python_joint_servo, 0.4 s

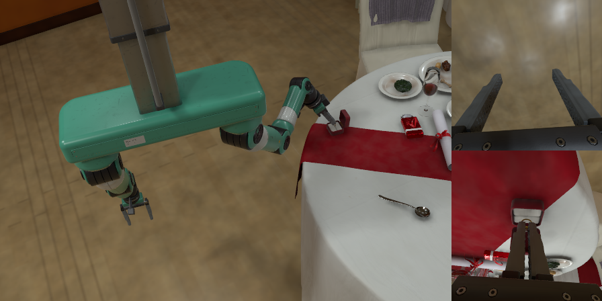R joints 40 35 75 158 89 -134, 335 -606 807, 2 -51 -86, 100 -1 2, 4. L joints 2 27 26 0 -53 -2, 337 211 527, 0 0 -100, 0 100 0, 80. Torso joints 196. Base. Camera -1073 -26 2195, 71 -8 -70, -23 -97 -12
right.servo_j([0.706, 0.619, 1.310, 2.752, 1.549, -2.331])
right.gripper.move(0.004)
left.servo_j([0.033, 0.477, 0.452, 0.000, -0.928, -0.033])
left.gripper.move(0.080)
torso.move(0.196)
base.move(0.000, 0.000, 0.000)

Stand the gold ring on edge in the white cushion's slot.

right.servo_j([0.709, 0.616, 1.284, 2.754, 1.521, -2.321])
right.gripper.move(0.000)
left.servo_j([0.033, 0.477, 0.451, 0.000, -0.928, -0.033])
